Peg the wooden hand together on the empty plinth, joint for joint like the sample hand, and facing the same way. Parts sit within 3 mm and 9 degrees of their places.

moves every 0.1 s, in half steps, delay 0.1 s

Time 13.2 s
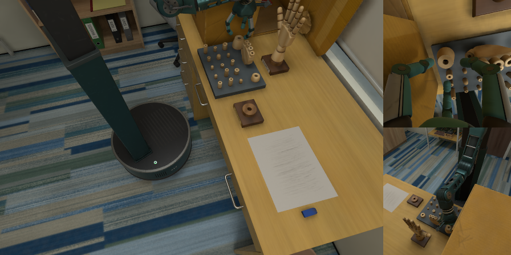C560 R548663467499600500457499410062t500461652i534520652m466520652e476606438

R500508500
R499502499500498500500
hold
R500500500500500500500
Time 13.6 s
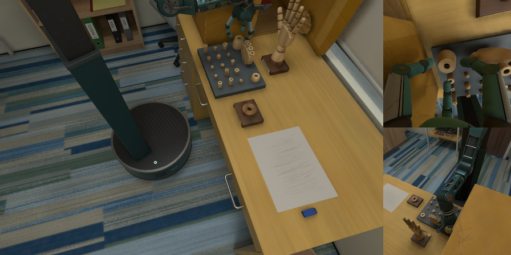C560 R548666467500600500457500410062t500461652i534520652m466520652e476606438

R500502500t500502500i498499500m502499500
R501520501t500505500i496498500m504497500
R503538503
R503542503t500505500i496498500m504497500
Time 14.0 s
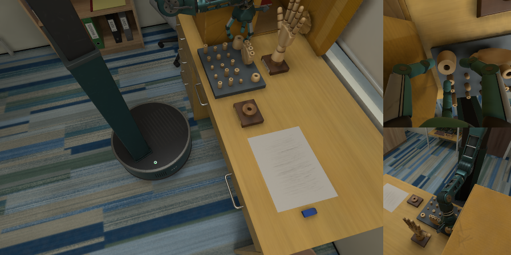C560 R548669468500600500457500410056t500464652i532518652m468518652e476606438

R501532501t500505500i496498500m504498500
R500518500t500505500i496498500m504498500
Rt500505500i496498500m504498500
Rt500505500i496498500m504498500
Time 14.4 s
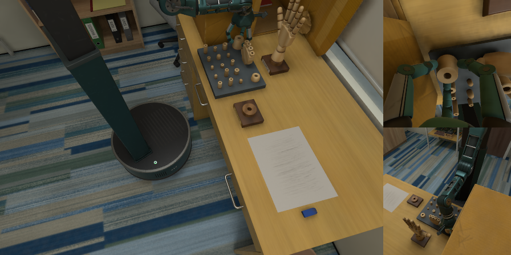C560 R549675468500600500457500410046t500470652i527516652m473516652e477605438

R500500500t500499500i496498500m501500500
Rt500501499i499499499m502499499
Rt500507498i492495497m509495497
R500500500t500513495i485491493m516491493
R500490500t500516494i480489491m520488491
R500478500
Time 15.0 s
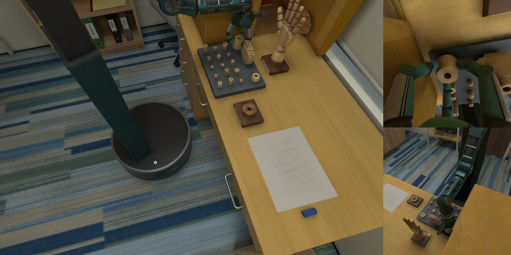C560 R549674468500600500457500410040t500473652i525514652m475515652e477605438

R500468500
R499462499
R496456496
R491452489
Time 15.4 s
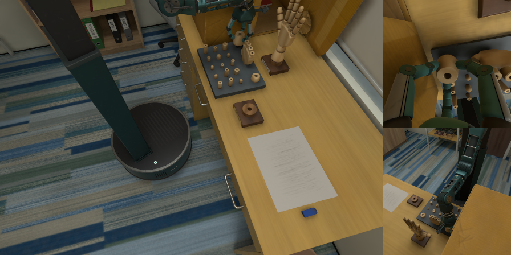C560 R549668468500600500457500410040t500473652i524514652m475514652e476606438

R479442473499502501500
R470434450499504501500
R469436425500506500500
R476446408500508500500
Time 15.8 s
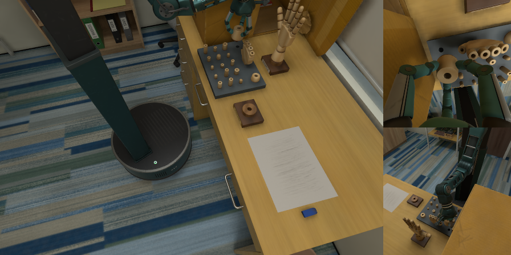C560 R544655460500600500455500411040t500473652i524514652m475514652e472608435

R489460397500510503500
R501470392500510503500
R511480391499510501500
R515484389499510501500
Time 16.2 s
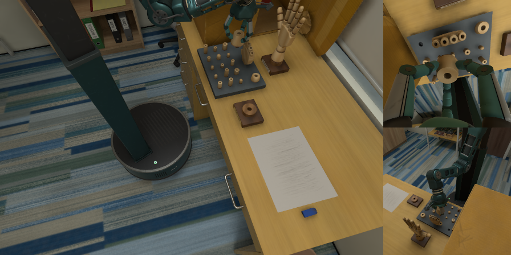C560 R542647439500600501449500414040t500473652i524514652m475514652e470610428

R518490389499508501500
R519494387500508500500
R519500390499510499500
R518506389499510499500
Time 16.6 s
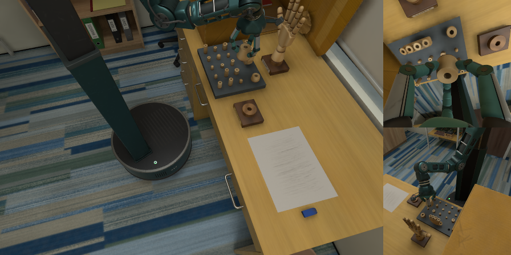C560 R546646416500600501444500417040t500473652i524514652m475514652e474607420

R517512390499508501500
R515516389499508501500
R512522392499510499500
R510528395499510499500
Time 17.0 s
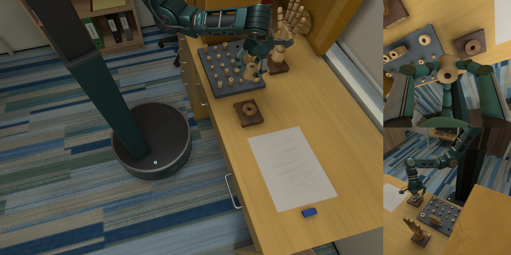C560 R549649393499600500439500421040t500473652i524514652m475514652e480602409

R504540404
R504548416499504499500
R502550445
R502540472
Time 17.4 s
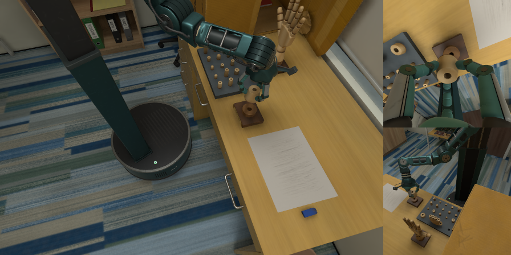C560 R550657375500600500435500424040t500473652i524514652m475514652e484595398

R500524492
hold
hold
hold
